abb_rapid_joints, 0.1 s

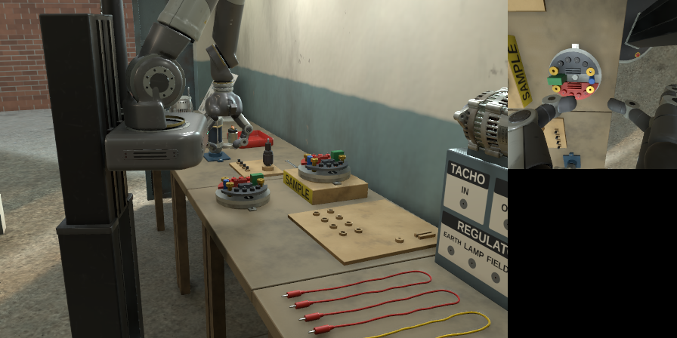R joints -18 29 55 134 -53 42 -101, 200 347 981, 0 0 -100, -96 -28 0, 50, tips 0 -38 159, 30 122 159, 0 35 161, -30 123 158. Torso joints 845. Base. Camera 256 -1108 1353, 2 96 -29, 100 -3 -1
MoveAbsJ [-18.3,28.6,55.1,134.4,-52.8,41.5,-100.8], vmax, fine, tool0;
g_MoveTo 49.7;
Set_thumb [0.0,-37.8,159.1];
Set_index [30.3,122.4,159.1];
Set_middle [0.0,35.2,161.1];
Set_ring [-30.3,123.2,157.6];
Set_torso [844.9];
Set_base [0.0,0.0,0.0];

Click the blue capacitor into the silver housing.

MoveAbsJ [-17.8,28.4,55.7,134.2,-52.2,42.2,-101.6], vmax, fine, tool0;
g_MoveTo 49.9;
Set_thumb [0.0,-37.7,159.2];
Set_index [30.3,124.5,156.8];
Set_middle [0.0,35.6,161.2];
Set_ring [-30.3,123.9,157.3];
